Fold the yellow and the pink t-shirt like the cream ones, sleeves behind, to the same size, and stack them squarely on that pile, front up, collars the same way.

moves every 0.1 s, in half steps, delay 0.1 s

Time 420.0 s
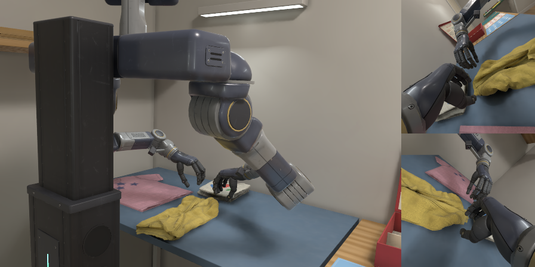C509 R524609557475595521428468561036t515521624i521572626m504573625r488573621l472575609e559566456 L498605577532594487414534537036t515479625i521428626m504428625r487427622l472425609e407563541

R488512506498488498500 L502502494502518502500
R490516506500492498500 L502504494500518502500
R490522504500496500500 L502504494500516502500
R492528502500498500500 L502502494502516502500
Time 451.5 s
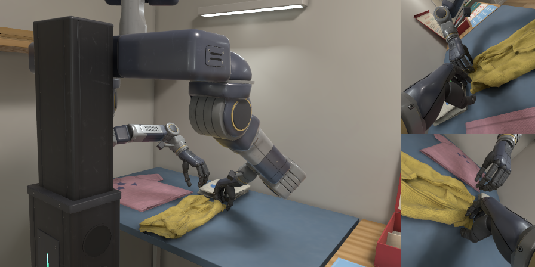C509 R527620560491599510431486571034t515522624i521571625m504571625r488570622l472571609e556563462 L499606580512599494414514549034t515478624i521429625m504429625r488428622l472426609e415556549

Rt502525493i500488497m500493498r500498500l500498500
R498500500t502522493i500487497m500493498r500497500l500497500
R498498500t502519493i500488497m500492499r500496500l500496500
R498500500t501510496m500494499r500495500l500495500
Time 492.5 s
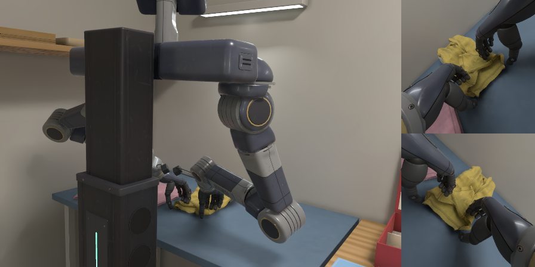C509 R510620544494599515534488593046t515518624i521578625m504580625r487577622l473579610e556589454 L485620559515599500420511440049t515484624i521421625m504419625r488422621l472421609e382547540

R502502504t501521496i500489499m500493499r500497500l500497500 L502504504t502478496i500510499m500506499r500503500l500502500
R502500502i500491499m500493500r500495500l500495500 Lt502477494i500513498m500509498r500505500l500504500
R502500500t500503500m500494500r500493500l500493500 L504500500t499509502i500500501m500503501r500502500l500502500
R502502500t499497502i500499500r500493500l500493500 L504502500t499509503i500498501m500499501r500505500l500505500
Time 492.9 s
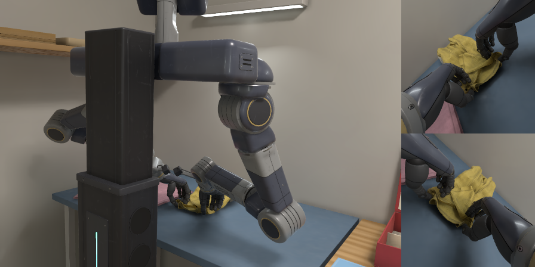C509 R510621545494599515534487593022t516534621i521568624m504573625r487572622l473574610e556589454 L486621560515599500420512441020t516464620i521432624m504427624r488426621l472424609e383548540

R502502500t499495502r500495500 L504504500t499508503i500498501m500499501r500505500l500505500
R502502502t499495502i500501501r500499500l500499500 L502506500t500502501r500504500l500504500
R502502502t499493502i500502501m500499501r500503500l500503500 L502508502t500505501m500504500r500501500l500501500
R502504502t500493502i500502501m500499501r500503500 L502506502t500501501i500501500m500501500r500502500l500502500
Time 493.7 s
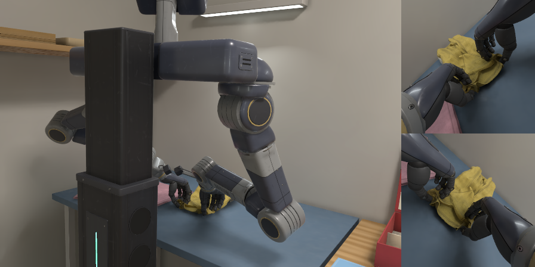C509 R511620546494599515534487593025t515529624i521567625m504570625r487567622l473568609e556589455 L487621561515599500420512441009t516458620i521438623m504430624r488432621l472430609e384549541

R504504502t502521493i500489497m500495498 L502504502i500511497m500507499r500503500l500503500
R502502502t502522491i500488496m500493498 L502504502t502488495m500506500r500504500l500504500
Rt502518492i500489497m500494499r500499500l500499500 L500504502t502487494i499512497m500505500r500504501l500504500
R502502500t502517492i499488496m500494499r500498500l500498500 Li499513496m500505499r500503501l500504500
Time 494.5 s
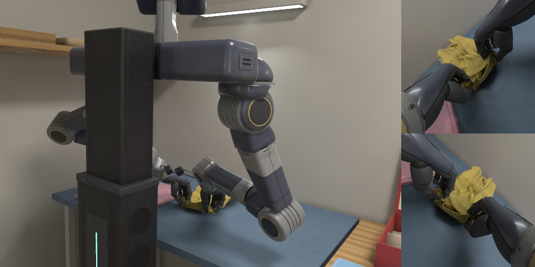C509 R511621548494599516534487593002t517545620i521561624m504563623r487561621l472563609e556588456 L488621562515599501420513441000t517454620i521439624m504438623r488439622l473438609e385549542

R504504502t502521489r500498500 L500508502r500502500
R504506502i499483494 L500506504t502480489i499518493m501506498r500502500l500502500
R502506502498502500500m500493498 L500506504t502479489
Rt503521489r500499500 Lm500507498
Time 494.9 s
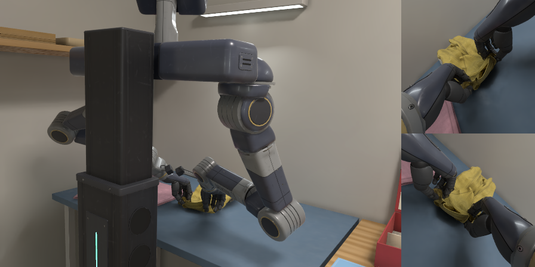C509 R512621548495599516534487593002t516545620i520561624m505562623r487559621l472561609e556588456 L488621562515599501420513441000t517453620i521439625m504439623r488441621l473440609e385549543

Rt503522489l500499500 Li499519493r500501500
Ri500482494m500493498r500499500 Lm500507498
R502504498 Ll500501500
Rt503523488i500481493m500492498r500499500l500499500 Lt502478488r500501500
R502506500r500498500 Li498520493
Rt503524487l500498500 Lr500501500
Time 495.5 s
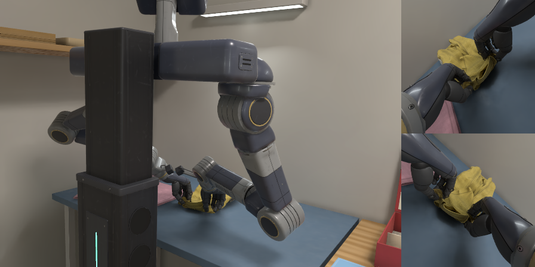C509 R512621549495599516534487593001t516545621i520561625m504561624r487558621l472560609e556588456 L488621563516599501420513441000t517453620i521439625m504439624r488442621l473441609e385549543

Ri500481492m501492497 Li499520492m500507498l500501500
Lt503477488m500508498r500502500
Li500521492
L498508500t503476487m501508497l500501500
L498506500r500502500
R502502498 L498502500l500501500
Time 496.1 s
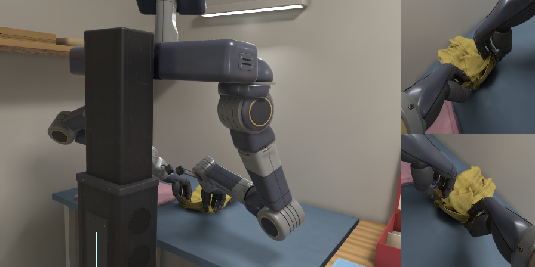C509 R512621549495599516534487593001t516545621i520561625m504561624r487556621l472558609e556588456 L489621563516599501420513441000t517454621i521439626m504440624r488443622l473442609e385549543

R502496500 L500498502498500502500
R502492500500498502500 L500494502t503475487m500508497
R502488500500498502500m500491497 L500488500i499522491
R504486500t502518492i500484495m500493498 L500486500
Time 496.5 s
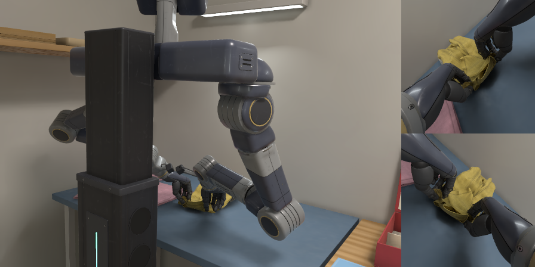C509 R512620549494599515533488593001t516545621i520561625m504561624r487556621l472558609e557588457 L489620563515599500420512441000t517453621i521439626m504440625r488445622l473443609e385547545

R502484498t501511496i500488497m500496499 L500486500498500500500t503475486m501509496r500501500l500501500
R502486498t500507498i501490497r500499500l500499500 L502486500i500523491
R502486500500498502500t500509497i500489497r500498500 L502484500500502500500
R502486500m500495498 L502484500
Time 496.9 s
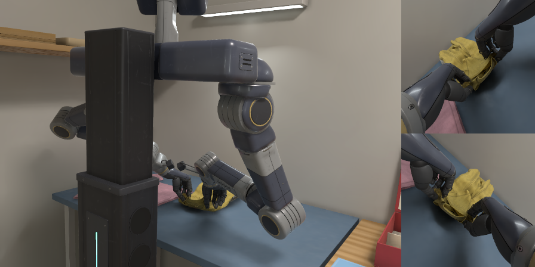C509 R513617549493599515533488594002t517543622i521560626m504561625r487556621l472557609e557588458 L489617564515599499420511441000t517453621i522438626m504440625r488445622l472444609e385544547

R504486500l500499500 L502486500m500510496r500501500
R502488498 L502490500498500500500
R500492498 L500492500l500501500
hold
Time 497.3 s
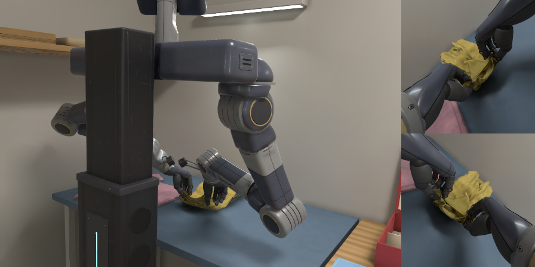C509 R513614550493599515533488594002t517543622i521560626m504560625r487554621l472556609e558587459 L489614564515599498420511441000t518453621i523439626m504440625r488446622l472444609e385542549

R502498498
hold
hold
R500496500500498502500 L502496498
R502494500 L502492500500502498500
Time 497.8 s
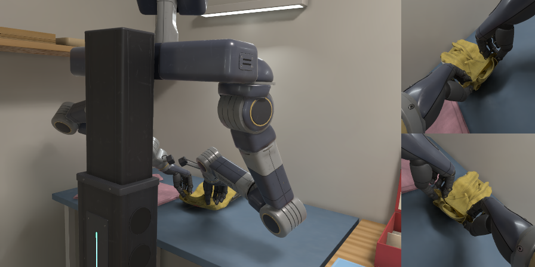C509 R513614550493599515533488594002t517543622i521560626m504560625r487554621l472556609e558587459 L489614564515599498420511441000t518453621i523439626m504440625r488446622l472445609e385541550

R504490500500496502500 L502490502498504498500
R506488502500494502500 L504488504
R508484504502494504500 L506484506496502498500
R508482506502494504500 L506482508496504496500
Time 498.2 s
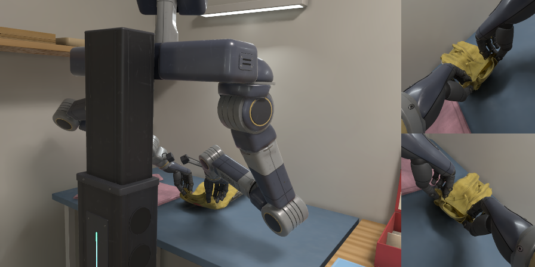C509 R514611551490598514529489595002t517543622i521560626m504560625r487554621l472556609e560586459 L490612565516599496419511443000t518453621i523439626m504440625r488446622l472445609e386537553

R508482508500492504500e522486510 L506480510496506496500
R510482510500490506500 L508480510496504498500
R514482512 L510480514496502498500
R514482512498498502500 L514480514498502500500
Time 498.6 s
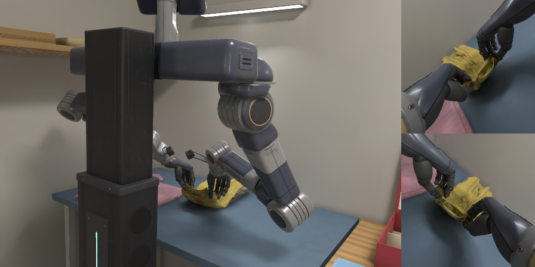C509 R516607553486598514524490597002t517543622i521560626m504560625r487554621l472556609e564583461 L492607568518598492417511445000t518453621i523439626m504440625r488446622l472445609e389528559

R514480514 L516482516
R514482518 L516482518t502474485i496523490
R516484520498500502500 L516482520498502502500
R518484520 L518484522
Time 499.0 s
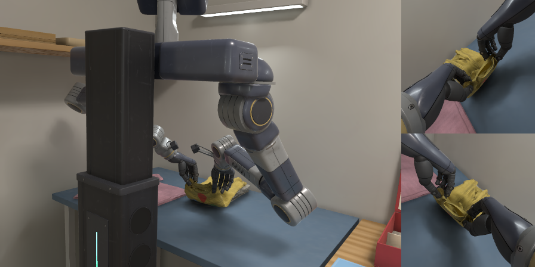C509 R519604557485598513524491597002t517543622i521560626m504560625r487554621l472556609e567580466 L495603572517598491417510446000t516453621i518438626m504441625r488446622l472445609e394520565

R520484520 L518486520
R518486520498500500500 L518486520500500502500
R516486520 L518486520
R516488518 L516488520
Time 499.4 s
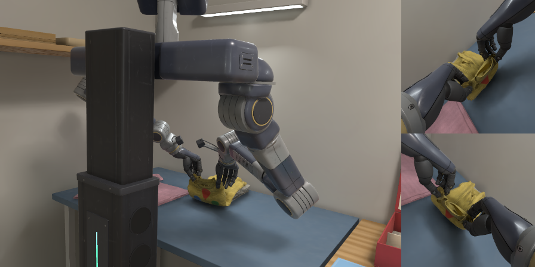C509 R523600562484598511524493597002t517543622i521560626m504560625r487554621l472556609e569577471 L499600578516598490416508446000t515453621i516438626m504441625r488446622l472445609e401514570

R510492510500502500500 L510492510498500500500
hold
hold
hold
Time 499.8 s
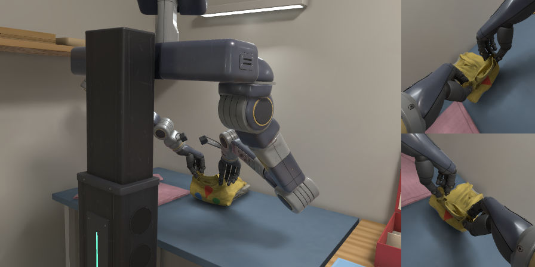C509 R525599565484598510524494597002t517543622i521560626m504560625r487554621l472556609e569576472 L501599580516598489416507446000t515453621i516438626m504441625r488446622l472445609e403511572

L500498498
hold
hold
Le496512498
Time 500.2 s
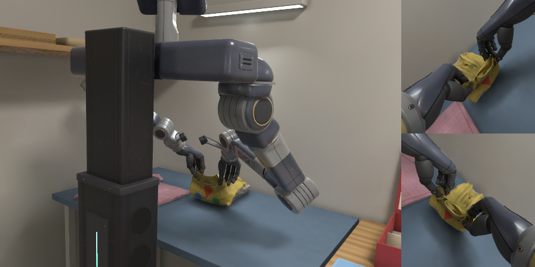C509 R525599565484598510524494597002t517543622i521560626m504560625r487554621l472556609e569576472 L501599580516598489416507446000t515453621i516438626m504441625r488446622l472445609e403511572

Le480536490
Le474556484
Le474564480
Le474570476
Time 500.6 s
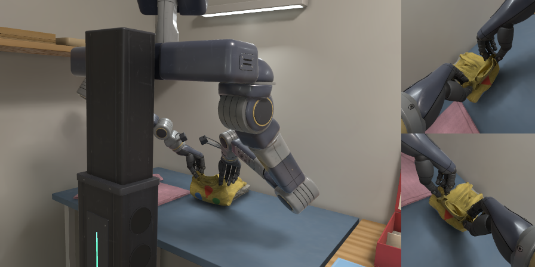C509 R525599565484598511524494597002t517543622i521560626m504560625r487554621l472556609e569576472 L501599580516598489416507446000t515453621i516438626m504441625r488446622l472445609e398521568

Le478576472
Le482584466
Le488586462
Le496588460
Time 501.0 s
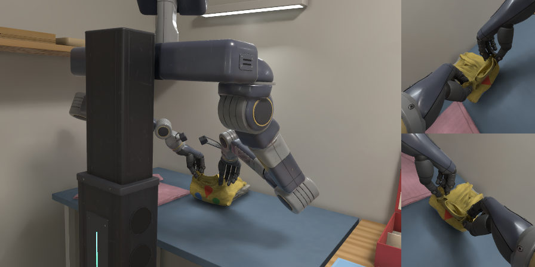C509 R525599565484598511524494597002t517543622i521560626m504560625r487554621l472556609e569576472 L501599580516598489416507446000t515453621i516438626m504441625r488446622l472445609e393539560

Le504584460
Le506554474
hold
hold
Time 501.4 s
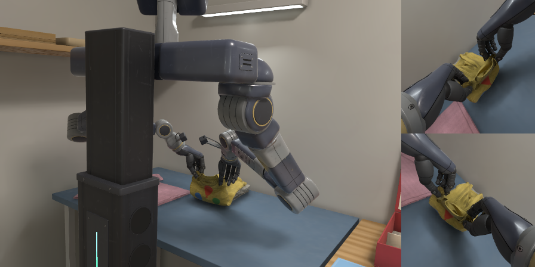C509 R525599565484598510524494597002t517543622i521560626m504560625r487554621l472556609e569576472 L501599580516598489416507446000t515453621i516438626m504441625r488446622l472445609e394551554

hold
hold
hold
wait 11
R510494508e510486510 L506494508500498502500
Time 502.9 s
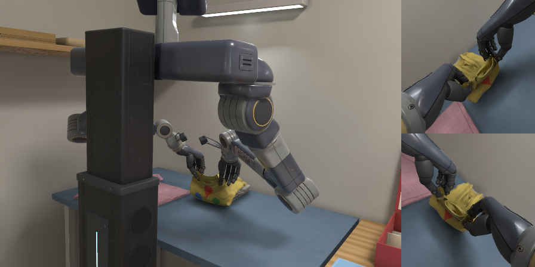C509 R525599565484598510524494597002t517543622i521560626m504560625r487554621l472556609e569576472 L501599580516598489416507446000t515453621i516438626m504441625r488446622l472445609e394551555

R518488518498500500500 L514488518500498504500
R520486520 L518488522500500504500
R520488520498500500500 L518488522
R518488520 L518488522500500502500
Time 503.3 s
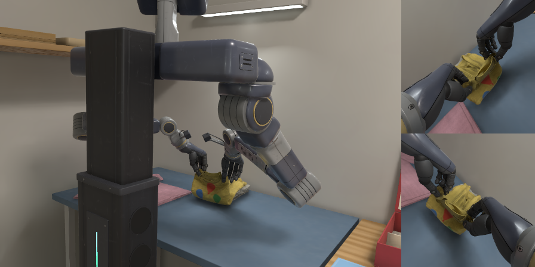C509 R529597569484598509524495597002t517543622i521560626m504560625r487554621l472556609e572572476 L504597585513598488416505446000t515453621i516438626m504441625r488446622l472445609e398549560

R518488522 L518490522
R520492522498500500500 L518492522500500502500
R520494522 L520494522
R518496522 L520496522
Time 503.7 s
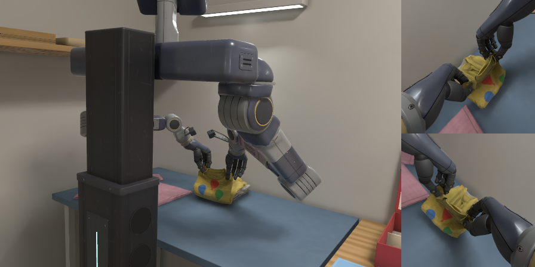C509 R533595576484598507524497597002t517543622i521560626m504560625r487554621l472556609e573569480 L509595591512599488416503446000t515453621i516438626m504441625r488446622l472445609e403548565

R518498522498500500500 L518498522498500502500
R518498520 L518498522
R520498522 L518498522
R518500522500500502500 L518498522500500502500e524490520
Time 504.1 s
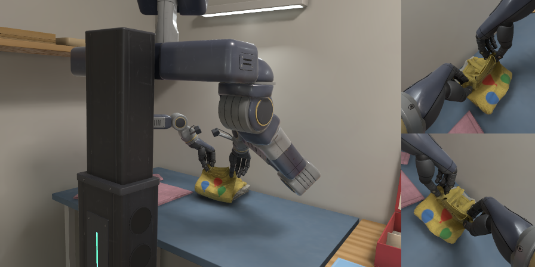C509 R537595581484599506524498597002t517543622i521560626m504560625r487554621l472556609e573566483 L512595596511599487416502446000t515453621i516438626m504441625r488446622l472445609e408547569

R518498522498500502500e504480518 L518498522e526486520
R520498524 L518498524
R520498522498502500500 L518498524500500502500
R518500522 L518498524
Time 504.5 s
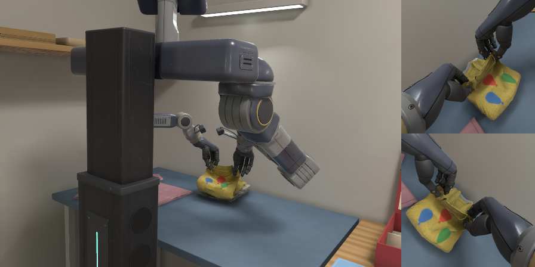C509 R541595586483598504525500597002t517543622i521560626m504560625r487554621l472556609e573563487 L516595602509599486416500446000t516453621i516438626m504441625r488446622l472445609e414545573

R518500522498500500500 L518500522500500502500
R518502522 L518502522498500502500
R518504522498500500500 L518506522
R518506522 L516508522500500502500
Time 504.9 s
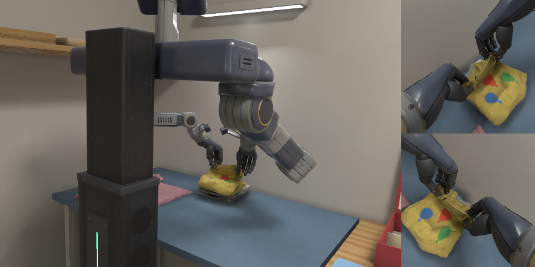C509 R545596592483599502525502597002t517543622i521560626m504560625r487554621l472556609e572560491 L520596608508599485416498446000t516453621i516438626m504441625r488446622l472445609e420545576

R516508520498500502500 L516508518500500502500
R516510516 L514510516500500502500
R512510514498500500500 L512512514500498502500
R510512510 L510512512500500502500e522498508
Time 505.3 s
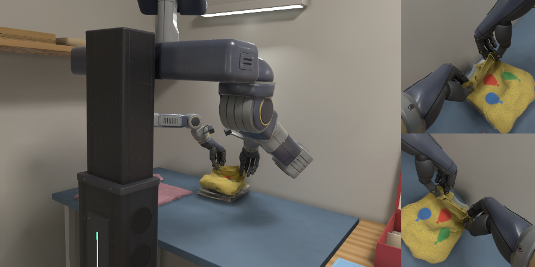C509 R548599597482598500525504597002t517543622i521560626m504560625r487554621l472556609e570557495 L524599612506599484416496446000t516453621i516438626m504441625r488446622l472445609e425545578

R508512508 L508510510500500502500e520496508
R508512506500500500500i500489496 L506510508500500502500
R506510504 L506510504
R504508502 L504508502
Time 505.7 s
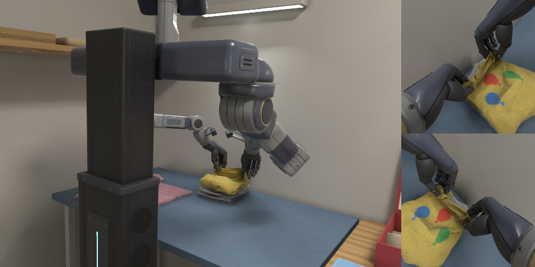C509 R550602599482598500525505597002t517543622i521560626m504560625r487554621l472556609e569557496 L525602614505598483416495447000t516453621i516438626m504441625r488446622l472445609e428545579

R502504502500500500500t500511496 L502506502
hold
L500498498500500502500
hold
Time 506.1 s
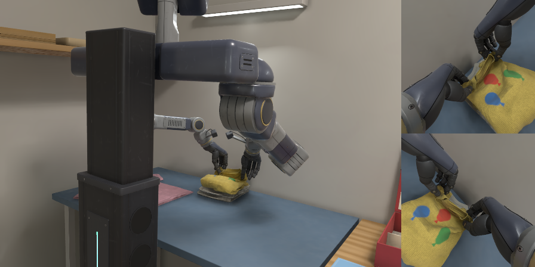C509 R550602599482598500525505597002t517543623i521560626m504560625r487554621l472556609e568557497 L525603615504598483416495446000t516453621i516438626m504441625r488446622l472445609e429545579

R502500496 L500498496500500500500
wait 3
L500498496
hold
hold
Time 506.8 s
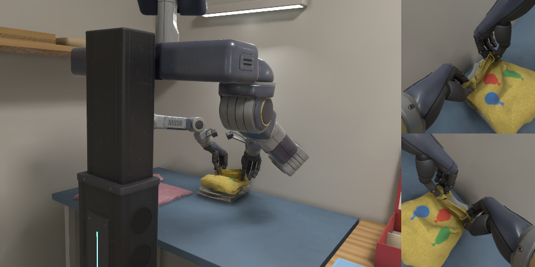C509 R550603599482598500525505597002t517543623i521560626m504560625r487554621l472556609e568557496 L525603615504598483416495446000t516453621i516438626m504441625r488446622l472445609e429545579

hold
L500500500
R502500500
R504502500 L502502502
R504504500 L502504504
R504504500 L502504502
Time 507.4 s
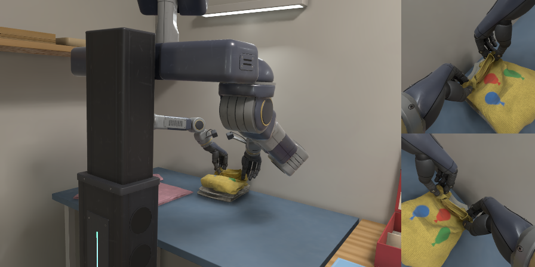C509 R550604600482598500525505597002t517543623i521560626m504560625r487554621l472556609e568557497 L526604616504598483416495446000t516453621i516438626m504441625r488446622l472445609e430546579

R504504500500500500500 L502502502
R504502500 L502502502
R502502500 L500502502
hold
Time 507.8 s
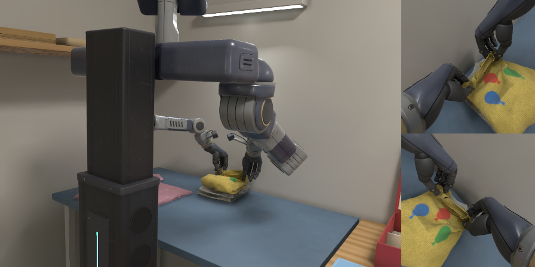C509 R551605601482598499525505597002t517543623i521560626m504560625r487554621l472556609e568557497 L526604616504598483416495446000t516453621i516438626m504441625r488446622l472445609e430546579

L500500498
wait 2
R502498496 L500498498t504475486i504523491
R502498498504500498500t499506498i499492497m500497499r500501500l500501500 L502498498504500496500t502483491i504519493m501506497r500498500l500498500
R502498500510502496500t498496501i500498499m500500499r500506500l500505500 L504496500506500490500t500500499i503509497m500501499r500494500l500494500
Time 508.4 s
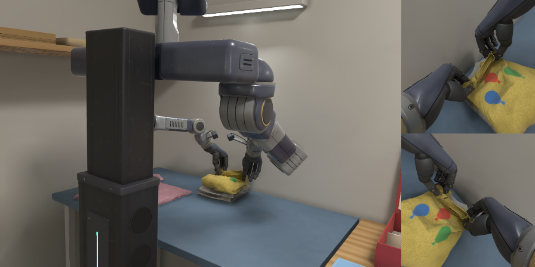C509 R551605601483599502525503597002t517543623i521560626m504560625r487555621l472557609e568557497 L526605617507599485416497446000t519453621i521439626m504441625r488446622l472444609e430547578

R500498500514502496500t498489501i500503499m500503500r500509500l501507500e508508488 L506496500508498488500t497514503i500499499m500496501r500492500l500492500
R500496500514500496500t498489501m500502500r500507500l500507500 L506498500508498490500t496515503i500500499m500497501
R502496502512500494500t498486501i500507500m500505501r500507500l500507500 L506498500508500490500t496519503i500494500m500493501r500493500l500493500
R500498502512502494500t499492501i500504501l500505500 L506498500508500488500t498510501i500496500m500497500r500496500l500496500
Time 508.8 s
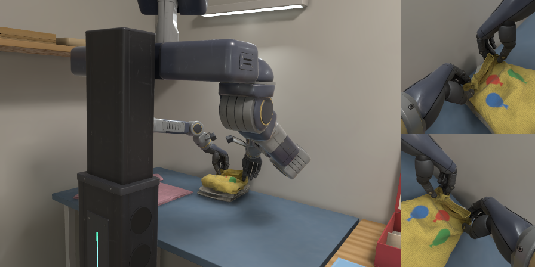C509 R552604602486599510526493596017t515531624i521563625m504563625r487563621l472564609e569559494 L528604618514599490416506446015t515468624i521438625m504438626r488438622l472436609e427550576

R498498502514502496500t500494500i500504500m500505500r500505500l500506500 L506496500508500488500t500507500i500494500m500495500r500494500l500494500
R500498500514500496500i500503500m500504500r500504500 L504496498508500490500t500501500i500497500r500497500e492508494
R502496500512500496500t500497500i500504500m500504500r500504500l500505500 L504496498510500490500t500503500i500495500m500495500r500495500l500495500
R502498500512502496500t500497500i500504500m500504500r500504500 L506496500510500488500t500502500i500497500
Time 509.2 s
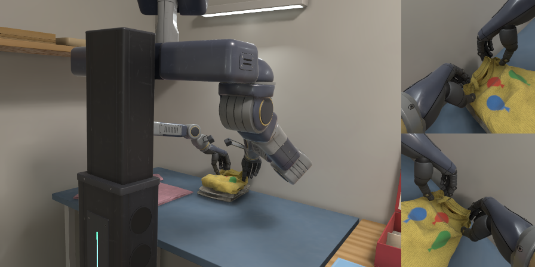C509 R552604603490597520526483595028t515526624i521568625m504568625r487569621l472571609e570562491 L529604618522597497417517447027t515474625i521432625m504432625r488432622l472430609e425552574

R500496500514502494500t500496500i500504500m500504500r500504500l500504500 L506498500508500488500t500504500i500496500m500495500r500495500l500495500
R500498500514502494500 L504498500508498490500m500497500
R500498500512502496500 L504496498508498490500
R500498500512500496500 L504496498508500490500
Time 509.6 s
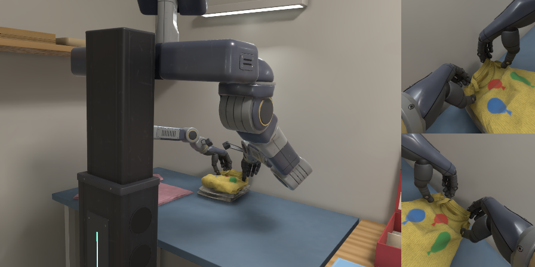C509 R552603604494595530527473592035t515522624i521572625m504572625r487573621l472574609e569566488 L531604619530595503419527447035t515478625i521428625m504428625r488427622l472425609e423556572

R502498502 L504496502
R504498504 L506498504
R506498506 L506500504
R506498506 L506498504
